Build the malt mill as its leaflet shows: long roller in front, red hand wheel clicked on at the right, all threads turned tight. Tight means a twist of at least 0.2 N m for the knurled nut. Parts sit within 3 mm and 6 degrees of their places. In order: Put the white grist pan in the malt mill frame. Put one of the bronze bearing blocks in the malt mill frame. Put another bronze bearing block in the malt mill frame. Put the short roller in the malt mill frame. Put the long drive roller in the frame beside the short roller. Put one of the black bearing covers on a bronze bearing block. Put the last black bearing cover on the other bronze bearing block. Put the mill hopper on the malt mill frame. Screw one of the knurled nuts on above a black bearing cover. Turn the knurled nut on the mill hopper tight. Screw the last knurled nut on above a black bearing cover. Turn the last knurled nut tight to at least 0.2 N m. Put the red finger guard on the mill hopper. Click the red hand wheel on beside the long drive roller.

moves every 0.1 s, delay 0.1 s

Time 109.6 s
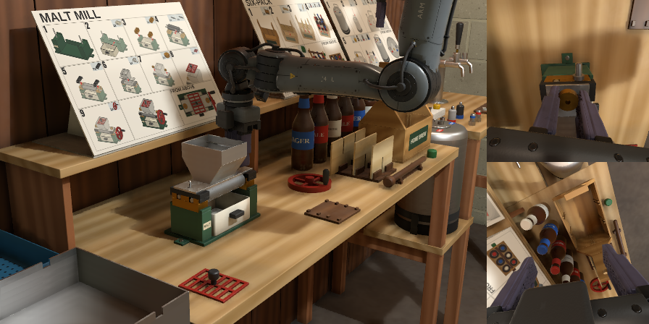C518 R610542711497600500565502424094e676436701 L495602571500600500549500413026e575549528

L502501501500554499500
L502501501500553499500
L502501501500554500500
L502501501500554500500
L502501500500553499500
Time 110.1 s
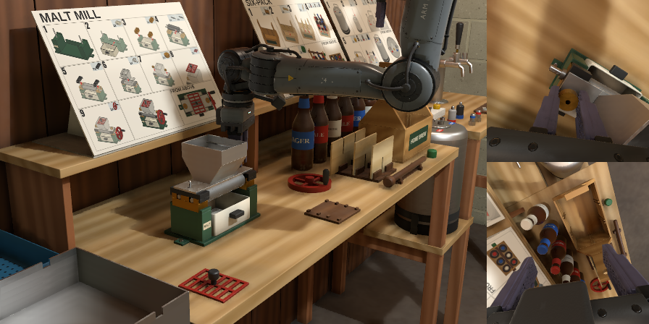C518 R610542711497600500565502424094e676436701 L495602571499600500452499412026e575549531

L501501500500553499500e495498511
L501501500500554500500
L501501500500554500500
L501501500499553500500
L501501500499552500500
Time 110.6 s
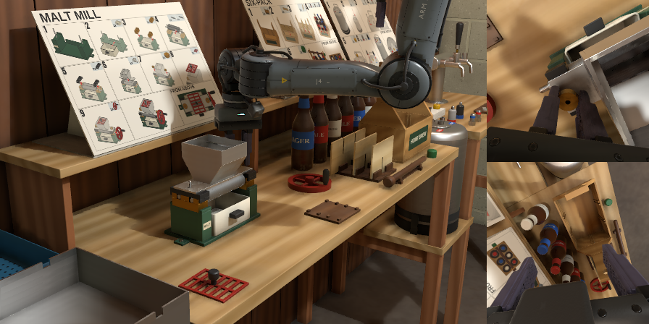C518 R610542711497600500565502424094e676436701 L495602571499600500400499495026e572548536

L501501500500552500500
L501501500500553500500
L500501500500553500500e493498506
L500501500500553500500e497500502
L500501500500552500500e500501499
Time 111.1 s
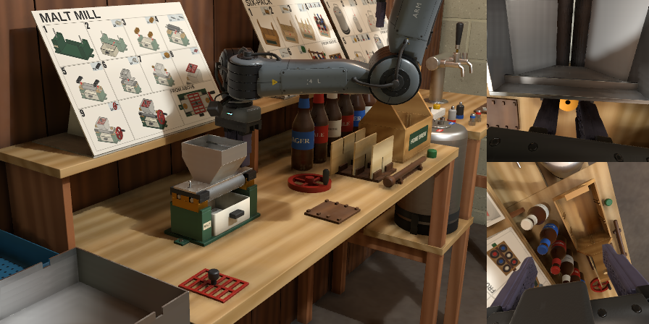C518 R610542712497600500565502424094e676436701 L495602571500600500442500582026e569547540

L500501501500552500500e500500498
L500501501500553500500e499500499
L500501501500553500500e499500499
L500501501500552500500e499500499
L500501501500552500500
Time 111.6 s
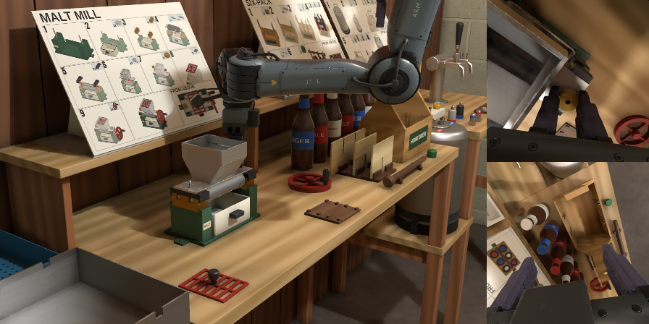C518 R610542711497600500565502424094e676436701 L495602571500600500538500592026e569547540

L500501501500553500500e496499502
L500501501500549500500e499500499
L500501501500530500500
L500501501500510500500
hold
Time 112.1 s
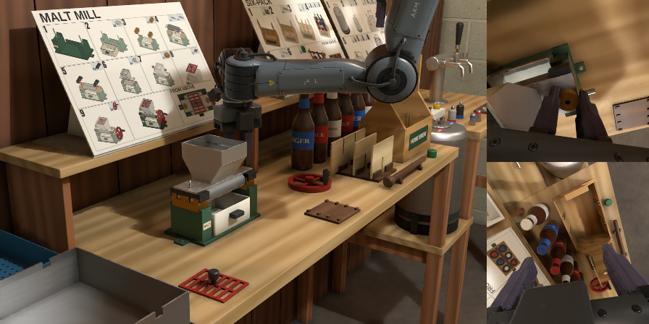C518 R610542711497600500565502424094e676436701 L495602571500600500592500540026e568547541

hold
L500501502501499500510
L500501502501499500507
hold
L500501501500499500500
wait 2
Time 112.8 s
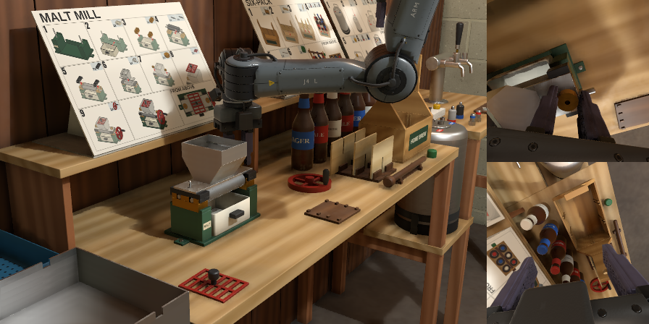C518 R610542712497600500565502424094e676436701 L495603571501600500592500539033e567547541

L500500500500488500500
L500500500500467500500
L500500500500453500500
L500500500500449501500
L500499500500449501500
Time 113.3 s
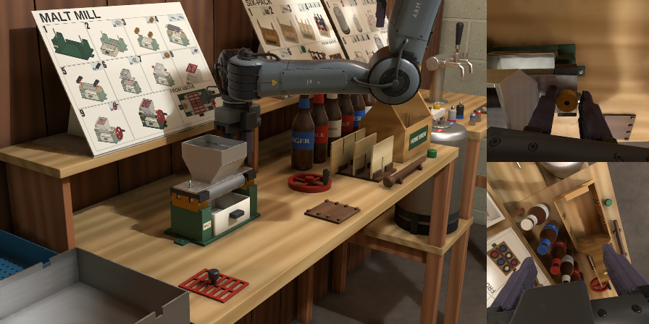C518 R610542711497600500565502424094e676436701 L495603571501600500560500580033e570548537

L500500499500449500500
L499500499500448500500
L499500500500448500500
L500500500500449501500
L501500500500449501500
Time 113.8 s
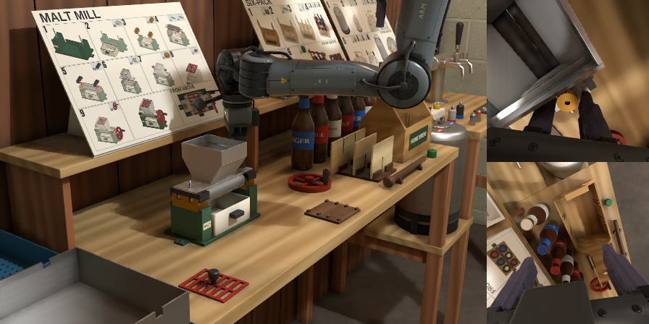C518 R610542711497600500565502424094e676436701 L494603571500600500466500594033e574549533

L501499499500449500500
L500499499500449500500
L500500500500449500500
L501501500500449500500
L501500500500449500500
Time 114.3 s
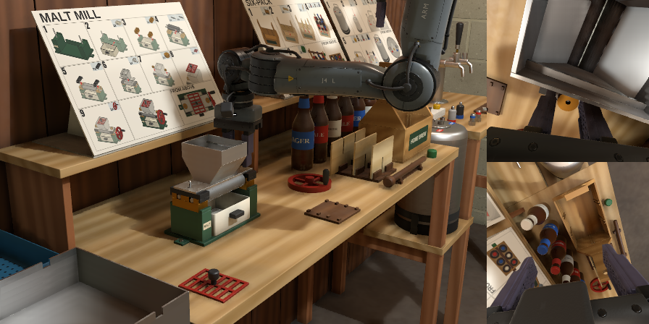C518 R610542711497600500565502424094e676436701 L495603571500600500403500525033e576549529

L500500500500449500500
L500500500500449500500
L500500501500449500500
L500499501500449500500
L500499501500449500500
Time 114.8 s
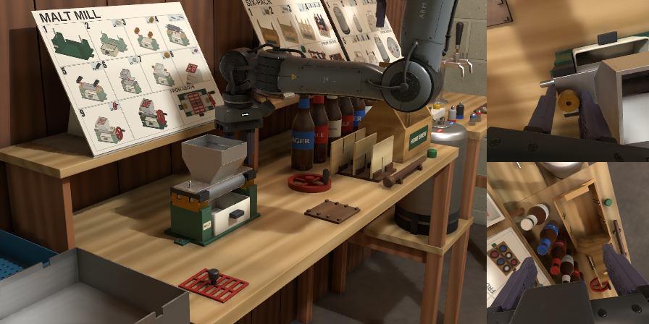C518 R610542711497600500565502424094e676436701 L495603571500600500426500433033e574549527

L500500500500449500500
L500500500500449499500
L500500500500449499500
L500500501500449500500e487499499
L500500501500449500500
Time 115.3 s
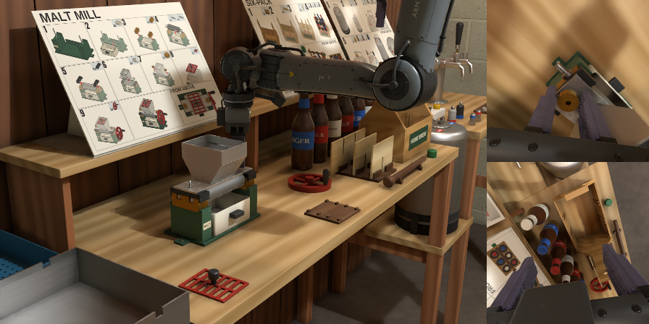C518 R610542712497600500565502424094e676436701 L495602571500600500514500401033e569548526

L500500500500449500500
L500500500499449500500
L500500501500449500500
L499500500500449500500
L499500500500449499500e492498501
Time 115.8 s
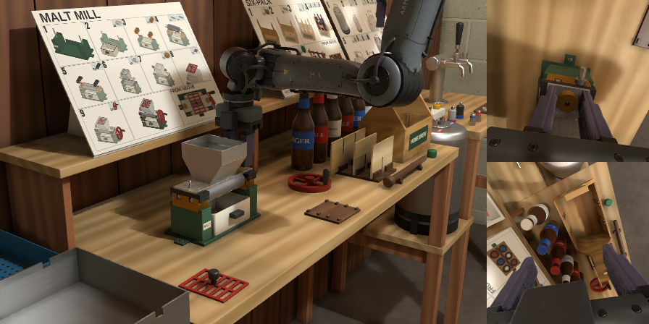C518 R610542712497600500565502424094e676436701 L495602571500600500590500457033e563547527

L499500500500449499500e497499501
L500500500500449500500e500499500
L500499500500449500500e501500500
L500500499500449500500e501500500
L500500499500449500500e501500500
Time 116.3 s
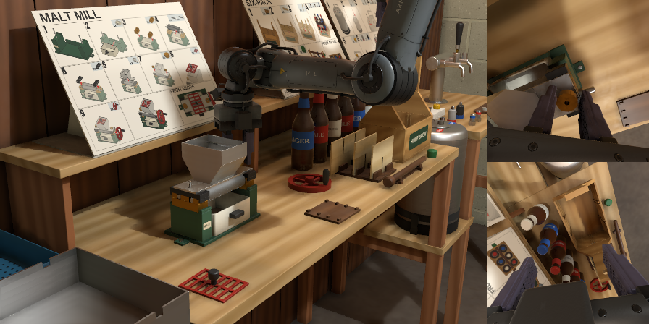C518 R610542711497600500565502424094e676436701 L495602571500600500586499551033e562547527

L500500500500448500500e500500500
L500500500500460500500
L500500500500481500500e500500499
hold
L500500500
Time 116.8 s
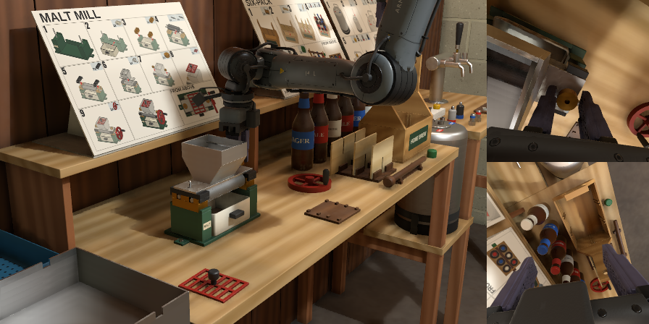C518 R610542712497600500565502424094e676436701 L495602571500600501537499593033e562547527

hold
hold
L500500500500500500467
hold
hold
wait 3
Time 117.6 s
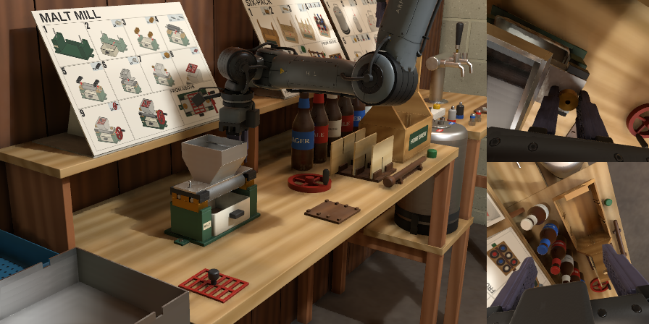C518 R610542711497600500565502424094e676436701 L494602571500600500537500593026e562547527

L501500501500504500500
L501500501500522500500
L501500501500542500500
L501500501500552500500
L501500501500553500500
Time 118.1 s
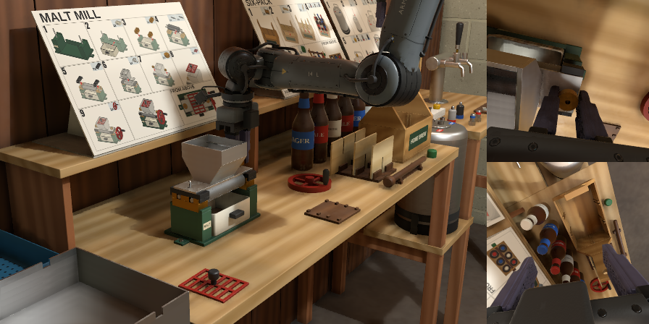C518 R610542711497600500565502424094e676436701 L494602571500600500572500569026e566548527

L501500501500553500500
L501500501500553500500
L501500501500553500500
L501500501500553500500
L501500501500553500500
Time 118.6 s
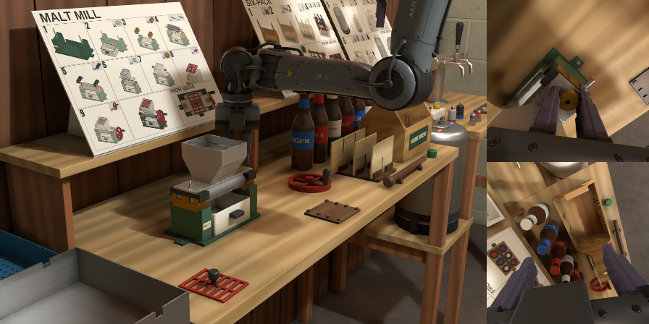C518 R610542711497600500565502424094e676436701 L495602571500600500597500476026e571549527

L501500501500553500500
L501500501500553500500
L501500501500553500500
L501500501500552500500
L501500501500552500500
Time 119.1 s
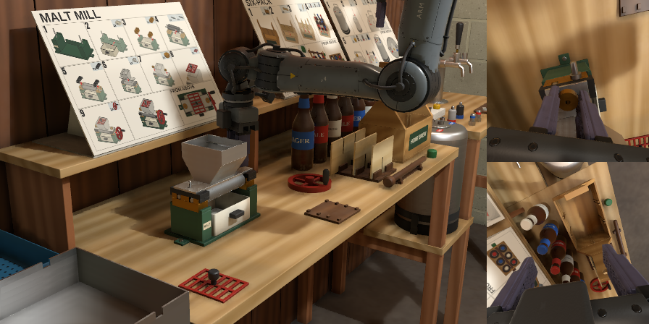C518 R610542711497600500565502424094e676436701 L495602571500600500531500405026e574549528

L501500501500553499500
L501500501500553499500
L501500501500552500500
L501500501500552500500
L501500500500553500500
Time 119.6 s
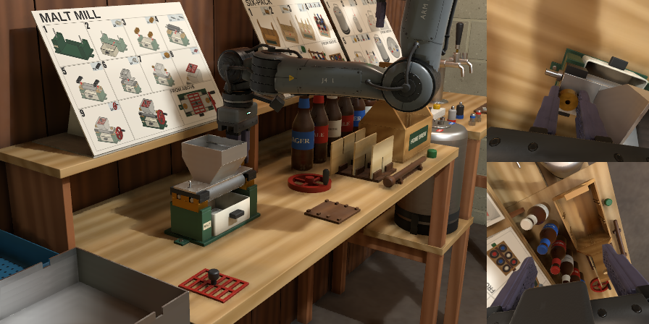C518 R610542711497600500565502424094e676436701 L495602571500600500436500423026e575549530

L501500500500553500500
L501500501500553500500
L501500501500553500500
L501500501500553500500
L501500501500553500500
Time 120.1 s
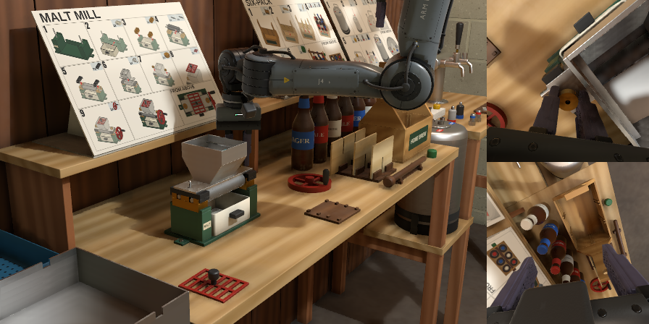C518 R610542711497600500565502424094e676436701 L495602571500600500401500513026e573549535

L501500501500552500500
L500500501500552500500e489496512
L500500501500553500500
L501500501500553500500e494498505
L501500501500552500500e499500501
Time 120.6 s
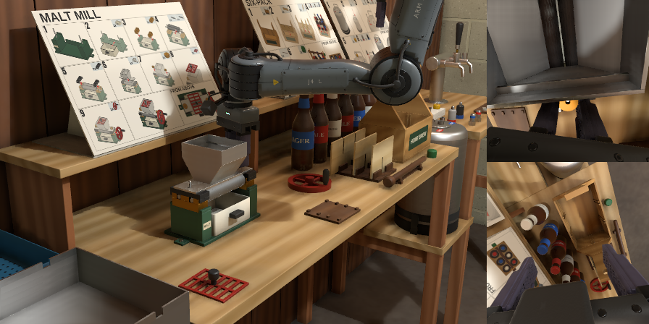C518 R610542711497600500565502424094e676436701 L494602571500600500458500591026e569547539

L501500501500552500500e499500501
L501500501500552500500e500500501
L501500501500553500500e500500501
L501500501500553500500e500500502
L501500501500553500500e498500503
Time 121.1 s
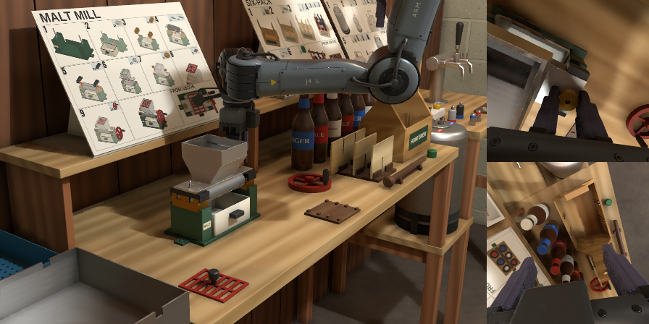C518 R610542711497600500565502424094e676436701 L494603571500600500554500584026e569547540

L501500501500552500500e497499504
L501500501500549500500
L501500501500531500500
hold
hold
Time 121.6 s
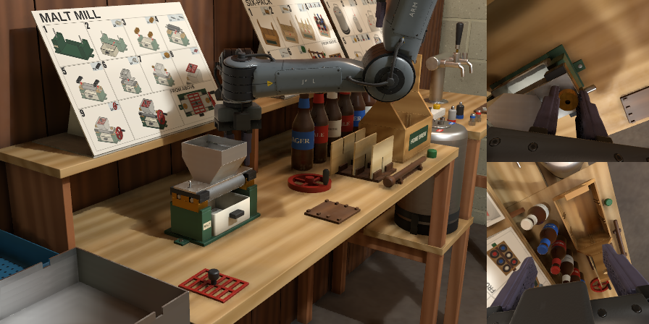C518 R610542711497600500565502424094e676436701 L495603571500600500598500522026e567546542

hold
L501500501500499500510
L501500501500499500507
hold
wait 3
L499500499500488500500
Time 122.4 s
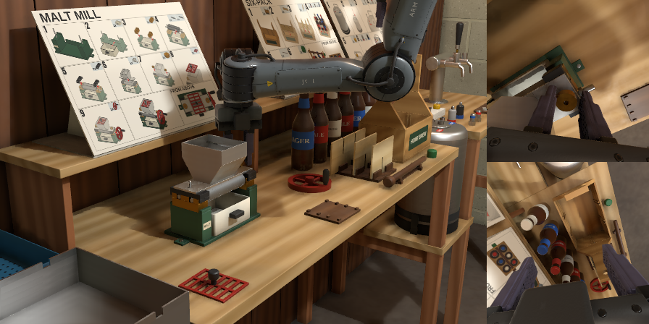C518 R610542712497600500565502424094e676436701 L495603571500600500598500522033e567546542

L499500499500467500500
L499500500500453500500
L500500500500449500500
L500500500500448500500
L500500499500448500500e511504487
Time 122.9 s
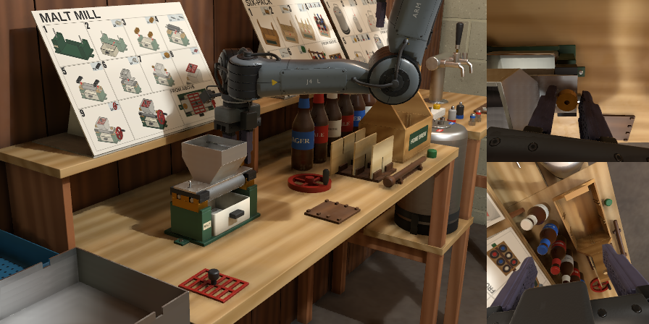C518 R610542711497600500565502424094e676436701 L495603571500600500559499581033e570548538

L500500499500449500500
L500500499500449500500
L499499500499449501500
L500500500499449500500
L501500500500449500500
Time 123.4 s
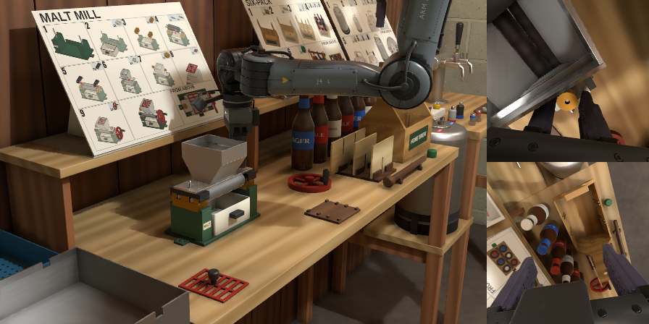C518 R610542711497600500565502424094e676436701 L494602571500600500465500594033e574549533

L501500500500449501500
L501500499500449500500
L500500499500449500500
L500500500500449500500
L500500500500449500500
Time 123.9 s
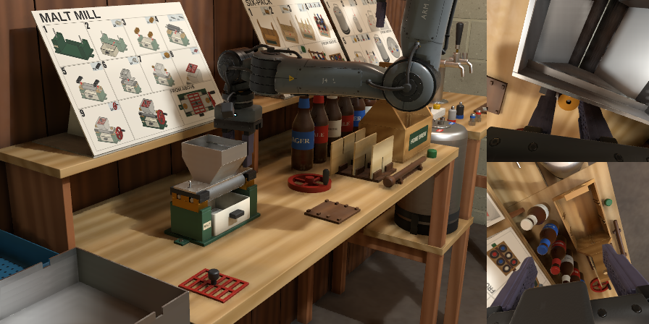C518 R610542712497600500565502424094e676436701 L495603571500600500403500523033e575549529

L500500500500449500500
L500500501500449500500
L501500501500449500500
L500500501500449500500
L500500500499449500500
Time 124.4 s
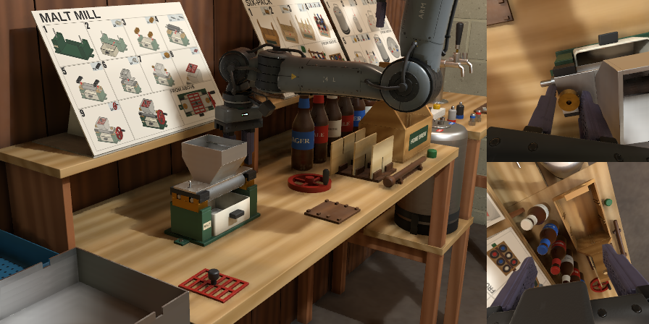C518 R610542712497600500565502424094e676436701 L495603571500600500427500432033e574549527

L500500500500449500500
L500500500500449500500
L500500500500449499500
L500500500500449500500
L500500501500449500500
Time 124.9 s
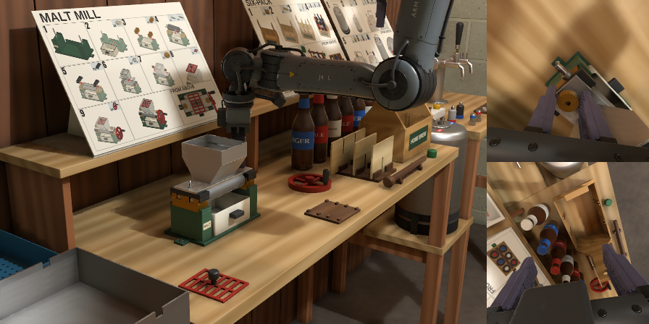C518 R610542711497600500565502424094e676436701 L495603571500600500516500401033e569548526

L500500501500449500500
L499500500500449500500
L499500500500449500500
L500500500500449499500
L500499500500449500500e490498501
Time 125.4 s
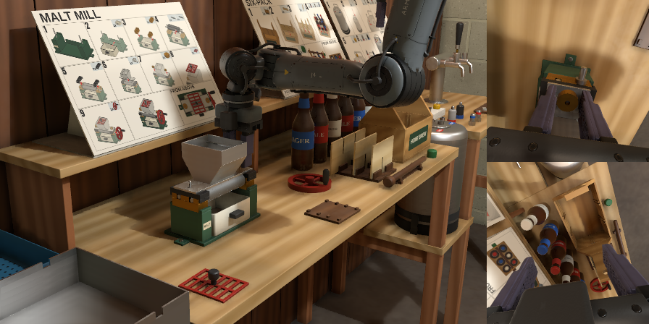C518 R610542711497600500565502424094e676436701 L495603571500600500591500458033e563547527

L499500500500449500500e495499500
L500501500500461500500e499500500
L500500500500481500500
hold
hold
